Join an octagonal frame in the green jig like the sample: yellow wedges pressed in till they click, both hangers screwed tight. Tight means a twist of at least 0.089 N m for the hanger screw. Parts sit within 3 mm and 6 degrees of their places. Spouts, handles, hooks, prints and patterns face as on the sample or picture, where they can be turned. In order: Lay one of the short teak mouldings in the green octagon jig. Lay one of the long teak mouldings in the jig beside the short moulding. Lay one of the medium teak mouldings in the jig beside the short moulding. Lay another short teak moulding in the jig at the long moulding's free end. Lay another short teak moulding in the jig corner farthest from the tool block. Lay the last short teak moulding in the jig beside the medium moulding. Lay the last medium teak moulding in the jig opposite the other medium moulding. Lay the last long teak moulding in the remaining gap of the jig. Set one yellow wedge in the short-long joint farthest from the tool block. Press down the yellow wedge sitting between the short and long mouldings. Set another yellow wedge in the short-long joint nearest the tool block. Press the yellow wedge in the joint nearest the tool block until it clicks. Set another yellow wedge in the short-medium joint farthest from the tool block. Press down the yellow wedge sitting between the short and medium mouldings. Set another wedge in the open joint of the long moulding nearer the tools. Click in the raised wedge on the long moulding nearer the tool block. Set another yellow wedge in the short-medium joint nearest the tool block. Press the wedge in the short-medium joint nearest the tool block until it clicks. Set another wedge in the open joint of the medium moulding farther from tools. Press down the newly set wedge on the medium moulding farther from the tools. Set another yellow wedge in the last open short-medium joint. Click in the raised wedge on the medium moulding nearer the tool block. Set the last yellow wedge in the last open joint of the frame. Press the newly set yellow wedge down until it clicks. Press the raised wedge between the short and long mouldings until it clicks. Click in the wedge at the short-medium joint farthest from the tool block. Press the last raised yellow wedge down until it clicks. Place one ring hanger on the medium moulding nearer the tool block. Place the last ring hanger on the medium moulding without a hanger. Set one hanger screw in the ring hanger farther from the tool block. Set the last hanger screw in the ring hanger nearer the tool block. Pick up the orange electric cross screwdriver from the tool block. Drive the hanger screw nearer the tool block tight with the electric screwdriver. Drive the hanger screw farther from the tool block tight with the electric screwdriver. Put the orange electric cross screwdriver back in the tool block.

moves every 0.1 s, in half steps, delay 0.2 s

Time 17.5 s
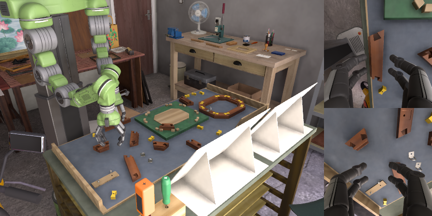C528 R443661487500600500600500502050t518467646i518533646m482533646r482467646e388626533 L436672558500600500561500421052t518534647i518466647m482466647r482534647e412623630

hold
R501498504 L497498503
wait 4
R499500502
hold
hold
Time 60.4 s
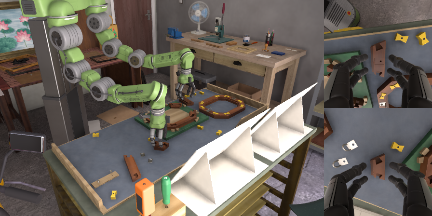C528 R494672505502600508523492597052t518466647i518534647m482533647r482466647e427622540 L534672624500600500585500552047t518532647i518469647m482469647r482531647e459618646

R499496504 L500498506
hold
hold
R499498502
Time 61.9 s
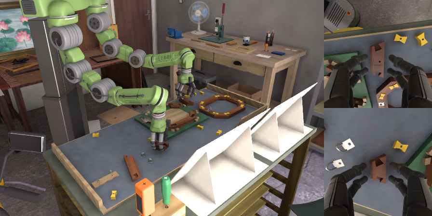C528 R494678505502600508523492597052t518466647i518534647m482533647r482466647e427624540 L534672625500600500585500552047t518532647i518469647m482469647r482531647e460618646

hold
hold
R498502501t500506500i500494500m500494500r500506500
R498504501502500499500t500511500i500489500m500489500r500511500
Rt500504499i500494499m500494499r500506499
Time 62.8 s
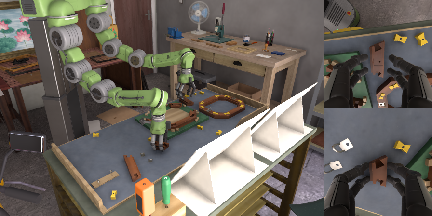C528 R494679505502600509523491597039t518472646i518528647m482528647r482472647e427624540 L534672625500600500585500552047t518532647i518469647m482469647r482531647e460618646

R498486501t500515495i500479493m500479493r500521493
R497470503499498498500t500515496
R495446512498492499500
R493430527498482501500t500514496r500520494
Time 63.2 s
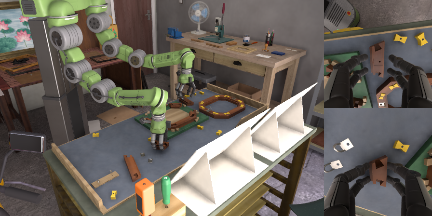C528 R495678505502600509523491597035t518475646i518525646m482525646r482474646e427624540 L534672625500600500585500552047t518532647i518469647m482469647r482531647e460618646

R489432549498464501500 L497498503
R485448573498446499500
R478472600498426499500
R475488619496412501500
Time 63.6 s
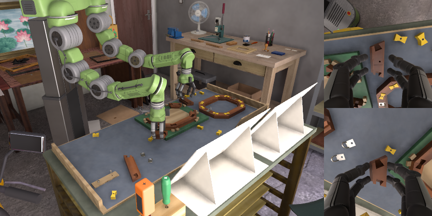C528 R493666511502600508506492600034t518475646i518526646m482525646r482474646e426620542 L534672625500600500585500552047t518532647i518469647m482469647r482531647e460618646

R471498630497402503500
R472498632499398502500
R470498633501398502500
R471500630501400504500
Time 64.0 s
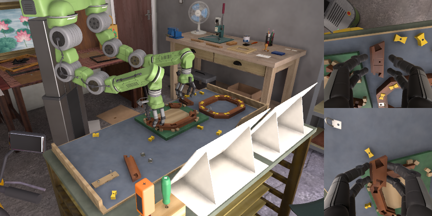C528 R488663535498600504447495584034t518475646i518526646m482525646r482474646e419619554 L534672625500600500585500552047t518532647i518469647m482469647r482531647e460618646

R472500618503410503500
R478500600504422505500
R481506576503442503500
R488514553503460503500
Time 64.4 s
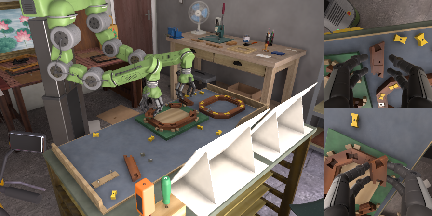C528 R483663560494600502406493533034t518475646i518526646m482525646r482474646e412617563 L534672625500600500585500552047t518532647i518469647m482469647r482531647e460618646

R491518529502478501500
R497518511
hold
R498504499
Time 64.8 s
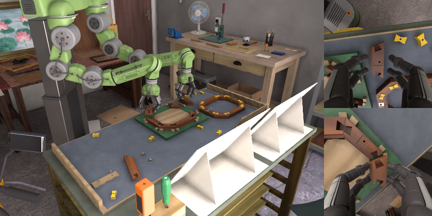C528 R481666569491600501401491508034t518475646i518526646m482525646r482474646e410617566 L534672625500600500585500552047t518532647i518469647m482469647r482531647e460618646

hold
hold
hold
hold
hold
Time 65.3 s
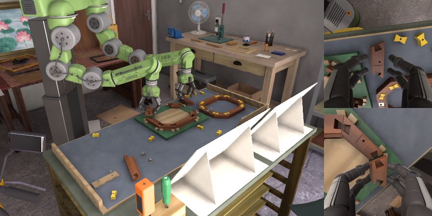C528 R481667569491600501401491509034t518475646i518526646m482525646r482474646e410618566 L534672625500600500585500552047t518532647i518469647m482469647r482531647e460618646

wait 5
R496508499500498500500
R496514499500496500500
R496518499500496500500
R498516499
R502514499
R504510501
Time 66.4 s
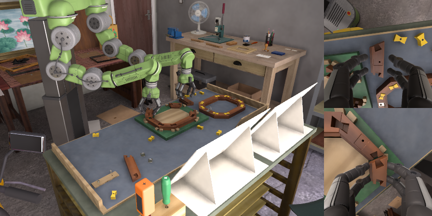C528 R480670569491600501401491507034t518475646i518526646m482525646r482474646e409619566 L534672625500600500585500552047t518532647i518469647m482469647r482531647e460618646

R502508499
R498508501
R496506499
R496504499
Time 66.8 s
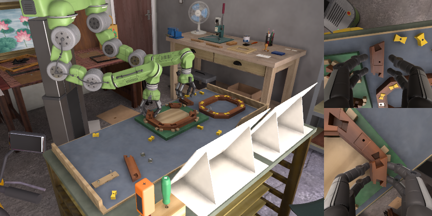C528 R481672569491600501401491506034t518475646i518526646m482525646r482474646e410621566 L534672625500600500585500552047t518532647i518469647m482469647r482531647e460618646

R498506499
R498506501
R498504501
hold
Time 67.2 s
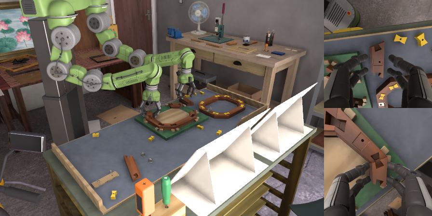C528 R481674569491600501401491506034t518475646i518526646m482525646r482474646e410621566 L534672625500600500585500552047t518532647i518469647m482469647r482531647e460618646

hold
hold
R498500501t500507498i500490498m500490498r500510498 L496510501500496500500
R498502501t500501500i500499500m500499500r500501500 L494520502500494500500
Rt500499500i500501500m500501500r500499500 L494522502
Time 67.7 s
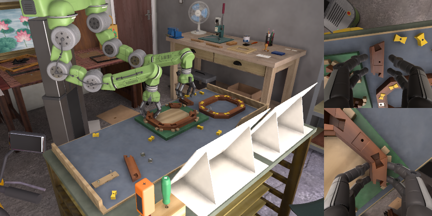C528 R481674569491600501401491506034t518475646i518526646m482525646r482474646e410622566 L534672625500600500585500552047t518532647i518469647m482469647r482531647e460618646

Rt500498500i500502500m500502500r500499500 L496518501
Rt500498500i500502500m500502500r500498500 L496518501
Rt500497500i500503500m500502500r500497500 L498518501
Rt500494500i500506500m500505500r500493500
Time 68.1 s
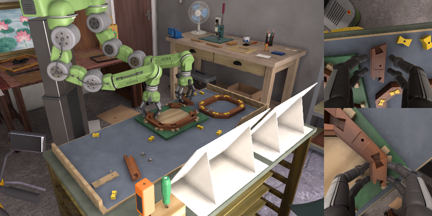C528 R481675569491600501401491506038t518473646i518527646m482527646r482473646e410622566 L533677626500600500584500555047t518532647i518469647m482469647r482531647e459619647

Rt500493500i500507500r500493500 L498502501499498498500
Rt500493500i500507501r500492500
Ri500502500
Rt500496500i500499500r500495500
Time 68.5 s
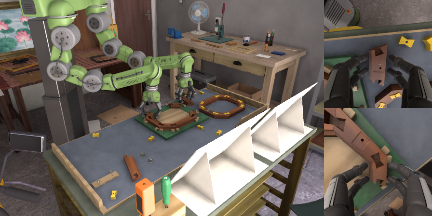C528 R481675569492600501401492506048t518468646i518533646m482532647r482469646e410622566 L533679626500600500583500555047t518532647i518469647m482469647r482531647e459620647

Rt500499501m500499500r500498501
Rt500505500i500492499m500492499r500508500 L498500499
Rt500511498i500485497m500484496r500516497 L499500496
Rt500515497i500481496m500481495r500521495
Rt500510498i500489498m500488497r500513497
Rt500502500i500496500m500495500r500506500 L496498501
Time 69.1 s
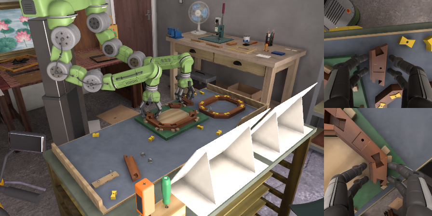C528 R481675569492600501401492506042t518469646i518528645m482526646r482472646e410622566 L533679625500600500583500555047t518532647i518469647m482469647r482531647e459621647

Rt500497501i500504501m500503501r500498501
Rt500497501i500504501m500502501 Lt500495500i500506500m500505500r500495500
L499502502502502501500
Lt500495500m500505500r500495500
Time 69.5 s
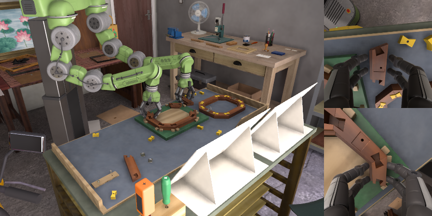C528 R481675569491600501401491506037t518473646i518526645m482526646r482473646e410622566 L533679625500600500583500555047t518532647i518469647m482469647r482531647e459621647

L499502502t500495500i500505500m500505500r500495500
Rm500499500 Lt500497499i500505498m500504499r500496499
Rt500496500i500503500m500504500r500496500 Lt500492498i500513496m500512497r500489497
Rt500500501i500501500m500499500r500500501 Lt500487496i500520493m500519494r500482494
R498494501t500497500i500503500m500504500r500497500 L496492501t500486495i500521493m500520493r500480493
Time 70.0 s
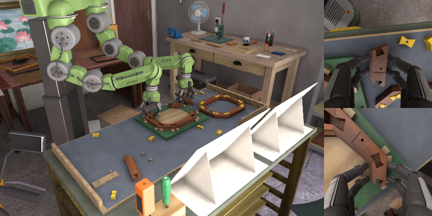C528 R481675569491600501401491506041t518471646i518529646m482527646r482471646e410622566 L533680626500600501584500554036t518526647i518474646m482473646r482526646e459620647

R498484501 L498482501m500519494
R497470497i500502501m500504500r500497500 L499462496r500481494
R495462491t500498500i500502501m500503500r500497500e501468498 L498440486500498500500t500487496e505490496
R493466475500496500500 L495434468500496500500
R490480455501494498500 L496442447500494500500
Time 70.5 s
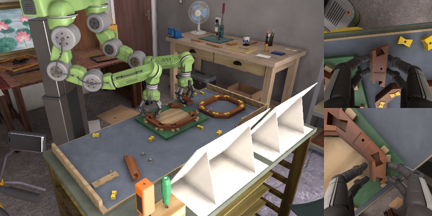C528 R481672569491600501401491506047t518468646i518531646m482531646r482469646e410620566 L533677625500600501584500555034t518525646i518475646m482475646r482525646e459620646

R487494429501492498500 L494464425500492500500
R484500405499490498500e492506479 L494480404498490501500
R481500387499488498500e498508486 L493494398498490501500e513466449
R479500377499486498500e496504472 L494498404500490500500
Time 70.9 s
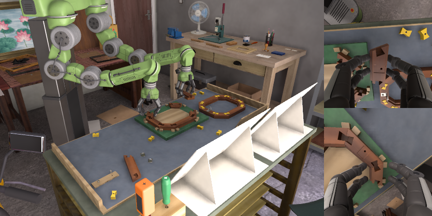C528 R479667560493600501400493503049t518467646i518533647m482532646r482467646e408616564 L533665616500600501582500558034t518525646i518475646m482475646r482525646e461616641

R477496371501484496500e502500468 L495498422498492499500e509474471
R475500372499484496500e507502465 L493508446498494499500e509486471
R477496371499484496500 L497508468
R478498373497484497500 L498512486
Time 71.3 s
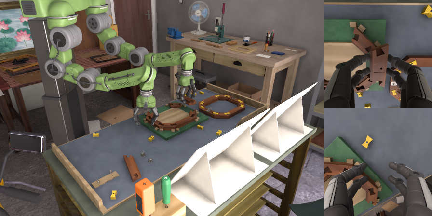C528 R476668536494600502400494493049t518467646i518533647m482532646r482467646e406617559 L532665596500600500578500563034t518525646i518475646m482475646r482525646e463610632

R479500371497486497500 L498514499
R479498371497486497500
R479498371499484496500
R478498373499484496500
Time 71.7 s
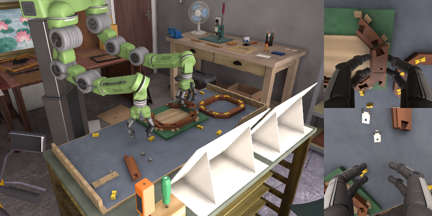C528 R471668509497600501402497482049t518467646i518533647m482532646r482467646e409616550 L532668591500600500577500564034t518525646i518475646m482475646r482525646e464609629

R478498382497486497500
R482498395497488497500
R486504419497490497500
R490514442498492499500
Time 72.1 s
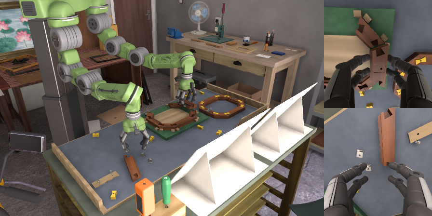C528 R467668483499600501404499472049t518467646i518533647m482532646r482467646e413613537 L532668591500600499577500564034t518525646i518475646m482475646r482525646e464609629

R495522466
R498522486
R499516498
hold
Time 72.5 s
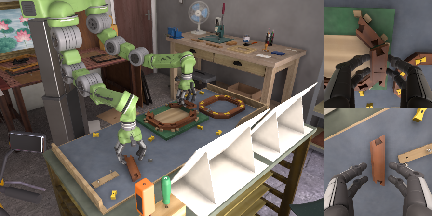C528 R465671469499600501406500467049t518467646i518533647m482532646r482467646e416612528 L532668591500600499577500564034t518525646i518475646m482475646r482525646e464609629

hold
hold
hold
hold
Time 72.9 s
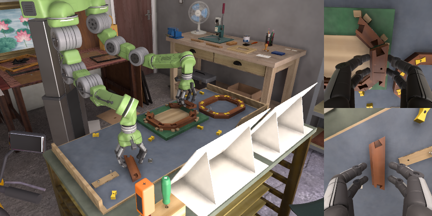C528 R465673469500600500406500467049t518467646i518533647m482532646r482467646e416613528 L532668592500600499577500564034t518525646i518475646m482475646r482525646e464609629

R499498504 L497498505
hold
hold
hold
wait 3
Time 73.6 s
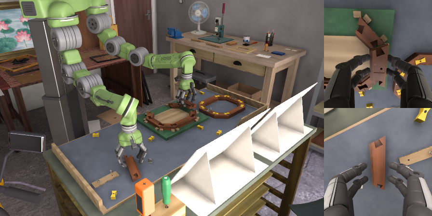C528 R465673469500600500406500467049t518467646i518533647m482532646r482467646e416613528 L532668592500600499577500564034t518525646i518475646m482475646r482525646e464610630

L498504501500498500500
L498510499500496500500
L496514499
L496516501
L494512500
L494510500
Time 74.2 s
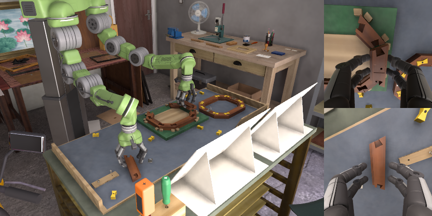C528 R465673469500600500406500467049t518467646i518533647m482532646r482467646e416613528 L532670591500600500576500566034t518525646i518475646m482475646r482525646e464610629

R497496503 L496506499
L496506501
L497504503
L499506504
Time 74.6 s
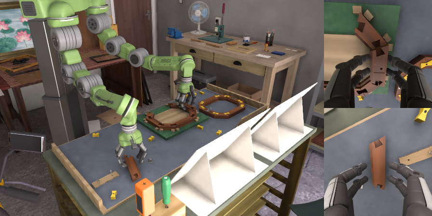C528 R465673469500600500406500467049t518467646i518533647m482532646r482467646e416613528 L531673591500600500576500566034t518525646i518475646m482475646r482525646e463611629

L499506504
L499504502
L497502503
R499498502
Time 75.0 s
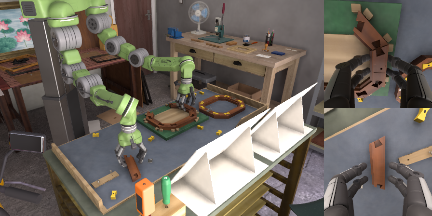C528 R465673469500600500406500467049t518467646i518533647m482532646r482467646e416613529 L531674591500600500576500565034t518525646i518475646m482475646r482525646e464611629

hold
hold
R499508502499500498500 Lt500493498i500510497m500510497r500490497
R498518501 L499500502t500499500i500501500m500501500r500499500
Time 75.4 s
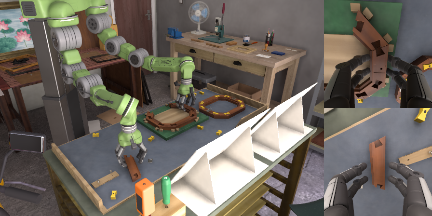C528 R465673469500600500406500467049t518467646i518533647m482532646r482467646e416613528 L531675591500600500576500565034t518525646i518475646m482475646r482525646e463611629

R498520501499498498500 Lt500501500i500499500m500499500r500501500
R500514500 Lt500502500i500499500m500499500r500502500
R499516502 Lt500502500i500498500m500498500r500502500
R497516503 L497498503t500502500i500498500m500498500r500502500
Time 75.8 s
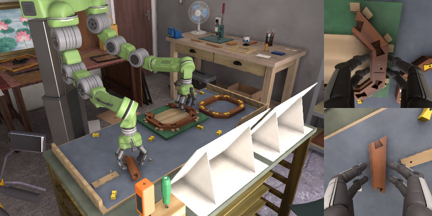C528 R465676469501600500406501466049t518467646i518533647m482532646r482467646e416614528 L531675591500600500576500566038t518527646i518473646m482473646r482527646e463611629

R497510503 Lt500503500i500497500m500497500r500502500
Lt500502500i500497500r500503500
Lm500498500
R499498502 Lt500501500i500498500
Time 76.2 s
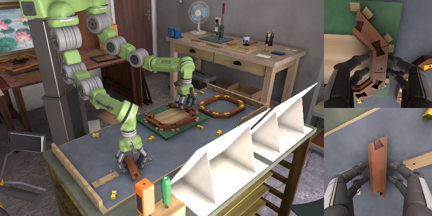C528 R465679469501600500406501466049t518467646i518533647m482532646r482467646e415616529 L531675591500600500576500566043t518530646i518471646m482471646r482529646e463611629

Rt500502500i500497500m500498500r500502500 Lm500499500
R499500502t500508500i500495500m500492500r500508500
R499502502499502502500t500509500i500495500m500496500r500510500
R501502502t500504500i500495500m500496500r500504500
Rt500501500i500495500m500496500r500504500
Rt500502500i500495499
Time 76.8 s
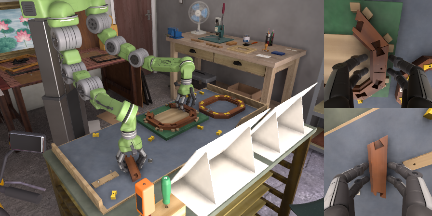C528 R465680469500600500406500466040t518473646i518529647m482528646r482472646e416616529 L531675591500600500576500566046t518531646i518469646m482469646r482531646e463611629

Rt500508498i500488497m500488497r500511497
R497496503t500514496i500482494m500482494r500519494 L499496502
R497486503t500514495i500480493m500480493r500520493 L499486502
R499470504i500481494m500481494 L497472505
R502444514500504500500 L496462509500506500500
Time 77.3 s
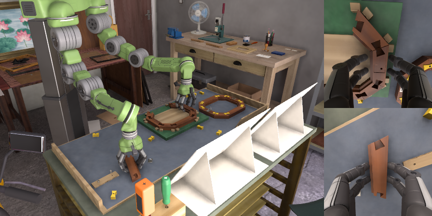C528 R465680469500600500406500467035t518475646i518526646m482526646r482475646e416616528 L531675591500600500576500565046t518531646i518469646m482469646r482531646e463611629

R504428528500508500500 L497462518500516500500
R510432551500514500500t500513496r500519494 L499474535500534500500
R516450574500520500500 L500488554500554500500
R522472602500528500500 L502498576500578500500
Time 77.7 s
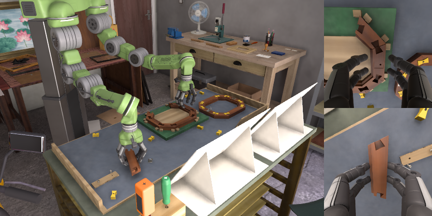C528 R466671471500600500405500469034t518476646i518526646m482526646r482475646e415613530 L531669592500600500579500562046t518531646i518469646m482469646r482531646e463610630

R527488621500534500500 L505500594500596500500
R530498633502538499500 L504500607500610500500
R531498635502538499500 L504500613502616499500
R529498635502538499500 L504498613502618499500
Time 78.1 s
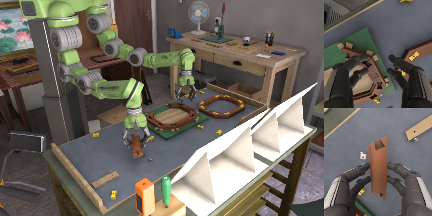C528 R471664489500600499401500487034t518476646i518526646m482526646r482475646e413614541 L532667606500600499599500516046t518531646i518469646m482469646r482531646e461613637

R531500635502538499500 L503498609502618499500
R531500635502540499500 L502500599500608500500
R531500635502540499500 L503504586500592500500
R531500637502538499500 L503514565502570499500
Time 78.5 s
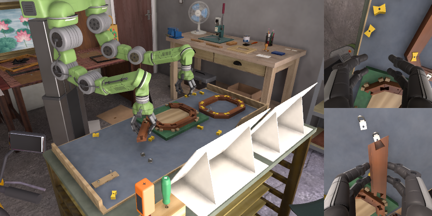C528 R477664516501600499401501514034t518476646i518526646m482526646r482475646e410618552 L534667628500600500579500439046t518531646i518469646m482469646r482531646e459613648

R531500635502538499500 L502524545502548499500
R530498633502538499500 L498528523502526499500
R530500633502538499500e524502533 L496522509500510500500
R530500633502538499500e532502535 L498512501e502502499
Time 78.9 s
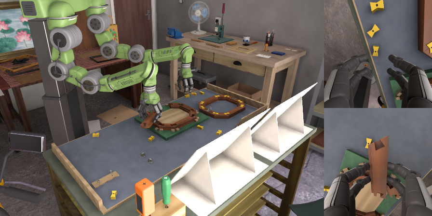C528 R484664544501600499408501540034t518476646i518526646m482526646r482475646e411622560 L535670642500600500538500407046t518531646i518469646m482469646r482531646e458612654

R530498631502538499500
R527498619502534499500
R522498604502530499500
R517506578502524499500
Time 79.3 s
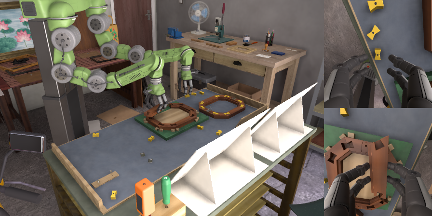C528 R490664571500600499422501563034t518476646i518526646m482526646r482475646e416623567 L535674644499600500534500406046t518531646i518469646m482469646r482531646e458613655

R510512553502516499500
R505516528502508499500
R501516510
R498510501
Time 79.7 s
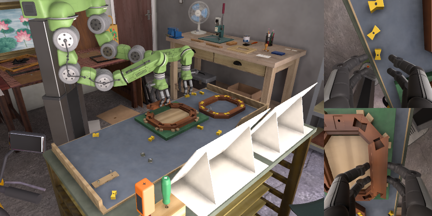C528 R494665588500600499435501576034t518476646i518526646m482526646r482475646e422624573 L535674644500600500534500406046t518531646i518469646m482469646r482531646e458613655

R498504499501500498500
hold
hold
hold
